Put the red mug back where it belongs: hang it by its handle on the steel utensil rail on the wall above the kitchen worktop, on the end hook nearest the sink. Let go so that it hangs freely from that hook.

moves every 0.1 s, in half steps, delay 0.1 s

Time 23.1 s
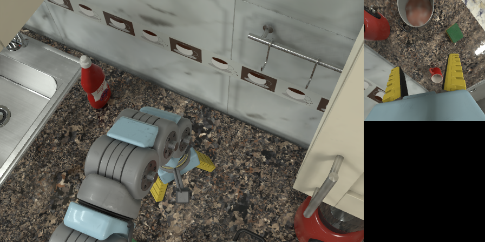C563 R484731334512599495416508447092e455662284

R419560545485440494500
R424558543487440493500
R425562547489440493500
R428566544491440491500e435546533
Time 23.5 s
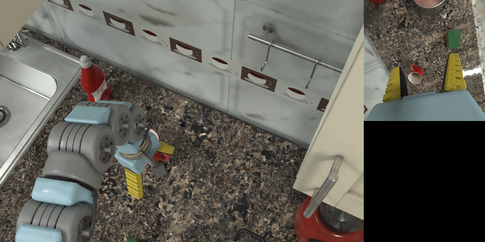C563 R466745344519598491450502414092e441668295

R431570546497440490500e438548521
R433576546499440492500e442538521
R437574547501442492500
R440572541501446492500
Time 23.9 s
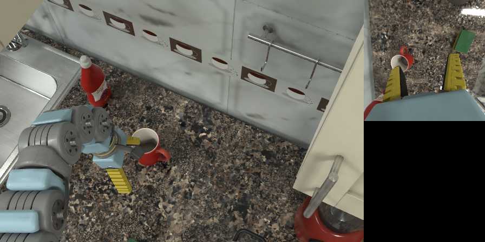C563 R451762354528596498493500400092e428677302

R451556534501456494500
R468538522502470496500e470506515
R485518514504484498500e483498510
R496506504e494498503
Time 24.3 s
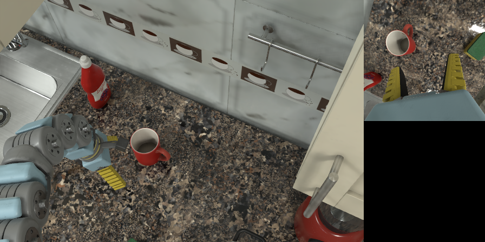C563 R441772361531595507522499403092e418682307

Re502502498
R500498502500500500500
hold
hold
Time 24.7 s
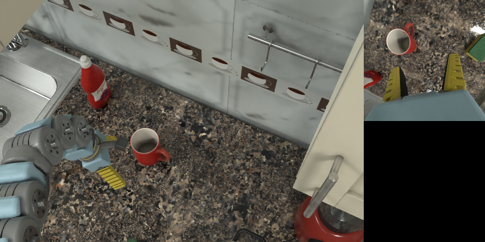C563 R441773361531595507524500403092e417682307

B505500500
B518500500
B534500500
B544500500
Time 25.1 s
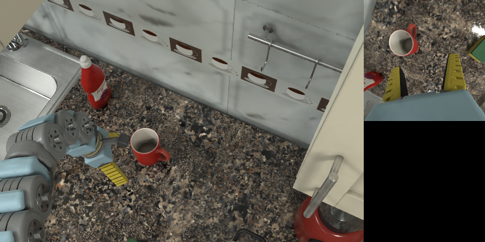C563 R443773365531595507523500403092e419682310

B545500500
B537500500
B521500499
hold
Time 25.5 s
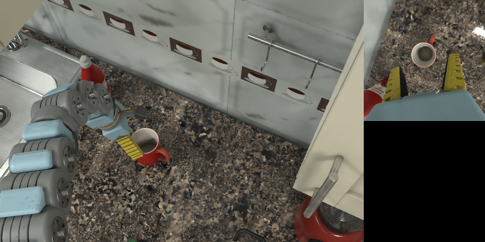C563 R452772382531595507523500403092e428682326

hold
hold
hold
hold
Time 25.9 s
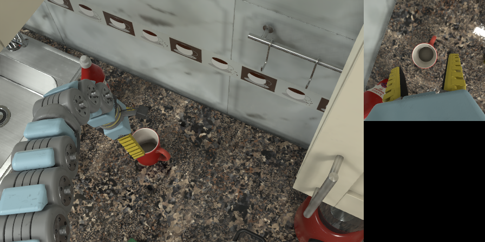C563 R452773381531595507523500403092e428682327

hold
R502510502500502500500
R506522501
R508538503500504500500
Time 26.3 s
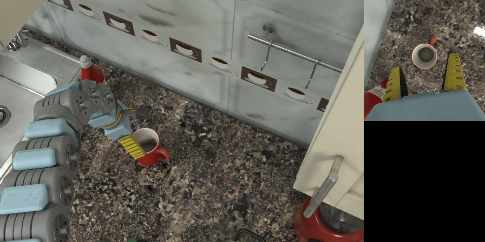C563 R453774381531595507522500403092e428683328

R512548503500506500500
R510548503500506500500
R512542503
R510536503
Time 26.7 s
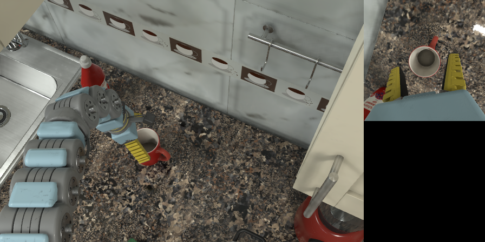C563 R456784382531595505519499402092e430690331

R510530499
R508520501
R504514500
R500506500
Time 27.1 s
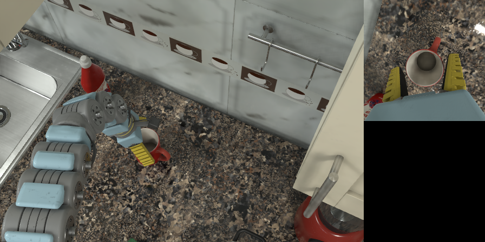C563 R458790382532595505519499402092e431696331

hold
R500500500502500500468
hold
R500500500500500500500
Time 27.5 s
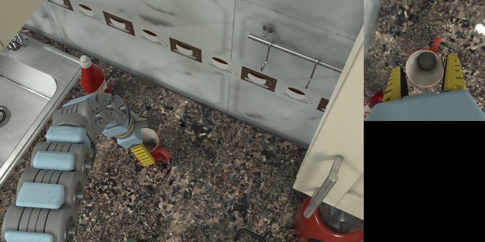C563 R458790382532595506519500402083e431697331

hold
hold
hold
hold
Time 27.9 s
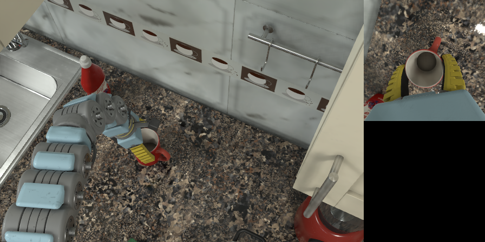C563 R458791382532595506519500402074e431697331

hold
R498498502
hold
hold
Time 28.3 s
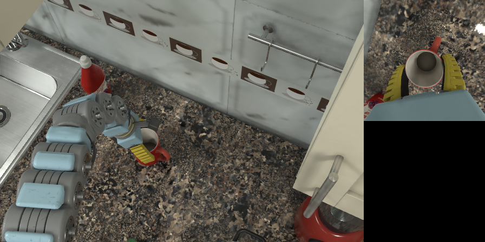C563 R457791382532595506519500402074e430697331

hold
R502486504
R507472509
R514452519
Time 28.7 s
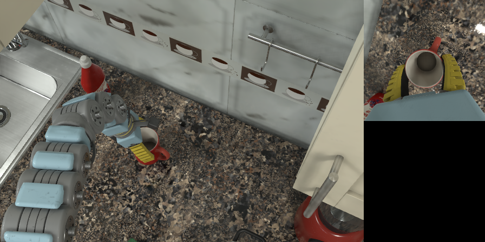C563 R458789383532595506519500402074e430696332

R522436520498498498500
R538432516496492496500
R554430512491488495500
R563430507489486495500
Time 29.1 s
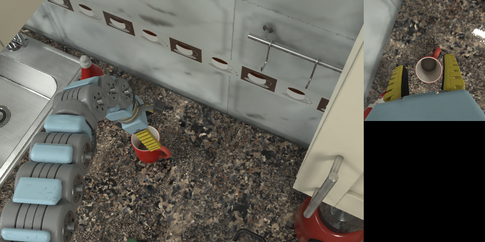C563 R464775386533594506523498403081e433689333

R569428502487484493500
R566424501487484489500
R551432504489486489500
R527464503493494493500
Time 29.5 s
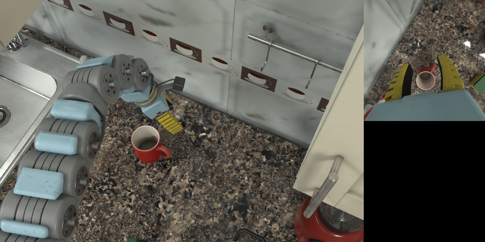C563 R478759388538592502534488407061e438680335

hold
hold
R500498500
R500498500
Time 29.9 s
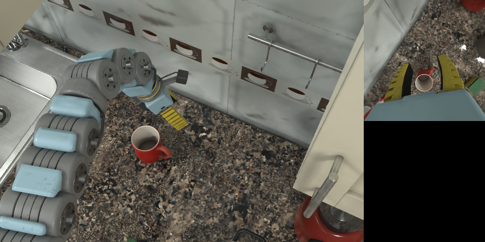C563 R480757388540592500535485407061e438678336

hold
R500500500500500500531
R494504499500502500500
R481510496502504502500
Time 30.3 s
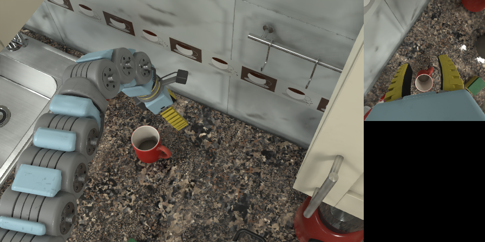C563 R480756388540592500534485407069e438678336

R463522492507508505500
R446534486509512507500
R429544480509514507500
R424542484511514507500e483552458
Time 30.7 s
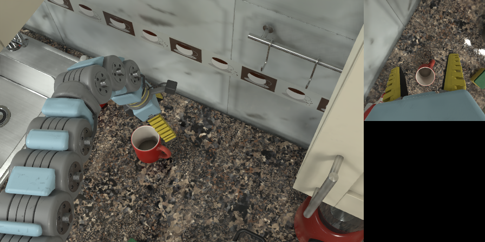C563 R470762385537593502528491405092e435677334

R428538484509512507500e483550460
R426540482509512509500e477524474
R445528492507508507500
R467520492
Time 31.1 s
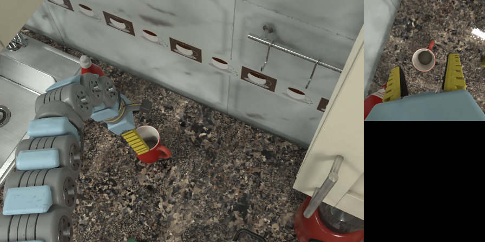C563 R455771382533594505520498402092e430683328

R481510496502502502500
R494504499500502502500
hold
R498500500
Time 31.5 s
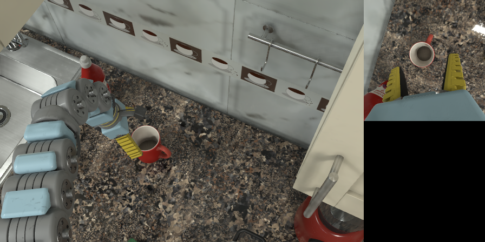C563 R452773381532595506518500402092e428684327

hold
hold
R504508504
R509520507
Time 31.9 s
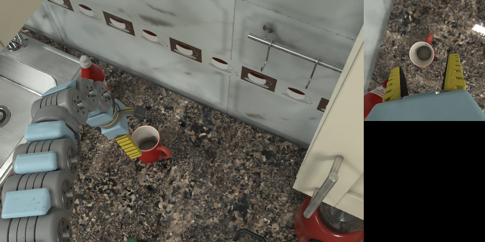C563 R452773381532595506518500402092e428684327

R515536510500500502500
R519546512500500504500
R519548510
R515544506500498502500
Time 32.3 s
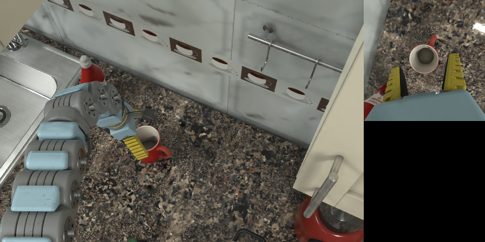C563 R455782383530595505518500402092e430690330

R513536505
R510532501
R504524500
R504512502
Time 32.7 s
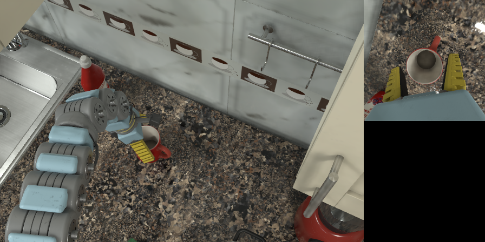C563 R457790384529596505519500402092e431698331

R504504502
hold
R500500500500500500468
hold
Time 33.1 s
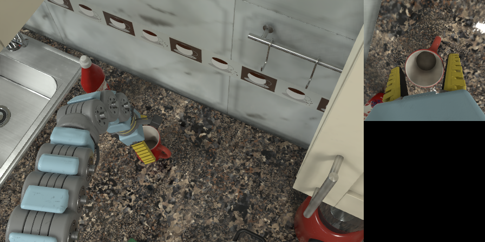C563 R458791384529596505519500402092e431700332

hold
hold
hold
hold
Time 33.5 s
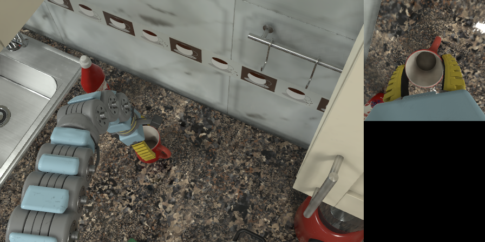C563 R458791384529596505519500402074e431700332

hold
hold
R501488506
R505472511
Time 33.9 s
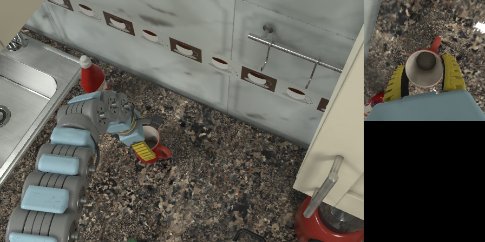C563 R458790384529596505519500402074e431700332

R512452517500500498500
R520436518500498498500
R532426515496494496500
R547424507493490493500e517458504
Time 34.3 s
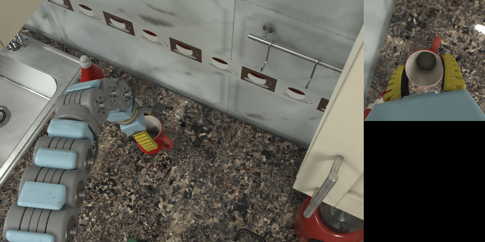C563 R461779387530595506520499402074e432694333

R557422504493488491500
R564420499491486489500
R562416499489484487500
R558416500486486485500
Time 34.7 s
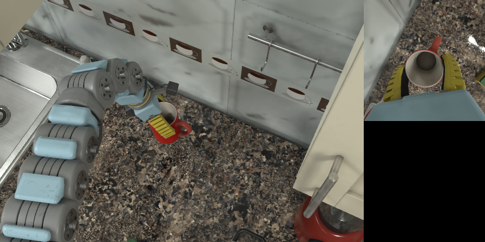C563 R474762388536593503530491405074e436683334

R555412506486486483500
R553410508486486483500e494472519
R553410504488488481500e497486508
R552414498490488481500e502474500
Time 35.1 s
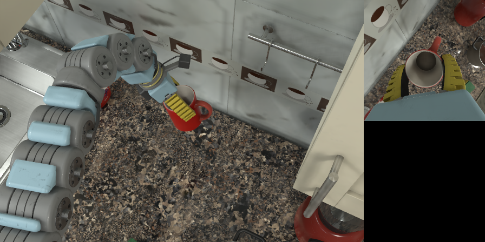C563 R487740389548587498539476411074e437672337

R553420492494488479500
R555426486498488478500e514450478
R550434480500490480500e521478457
R542446479504492481500e521494451
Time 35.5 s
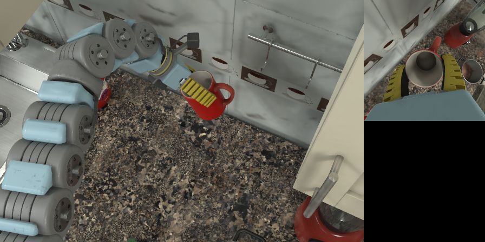C563 R498725387560580500542468415074e439664334

R538454480504492483500e517484456
R540454481504492483500e519500456
R540456481504492483500e521524453
R528468485505494487500
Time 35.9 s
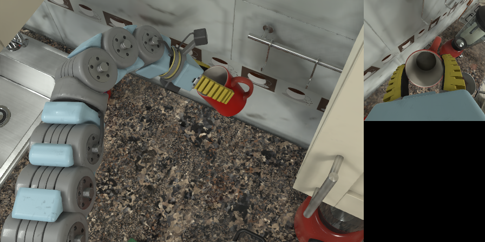C563 R506715382570571507543466417074e443663324

R517478490503496492500e508520479
R510486497
hold
R502498500
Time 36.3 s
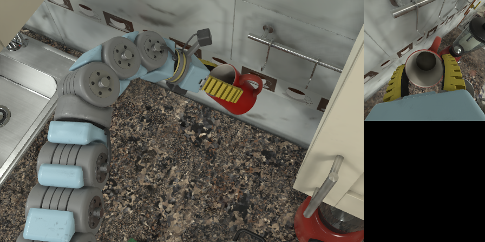C563 R510711380573567510544465417074e446667319

hold
hold
hold
hold
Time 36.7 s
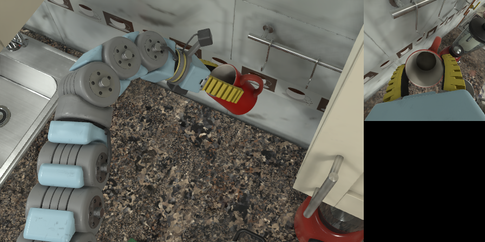C563 R510711380573567510544465417074e446667319

hold
hold
R507498509
R514496519500498498500
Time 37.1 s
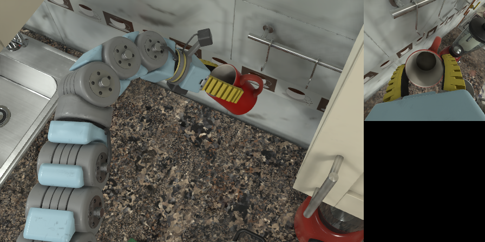C563 R510711380573568510544465417074e446667319

R517494528e503516526
R520494532
R516500532
R515496530
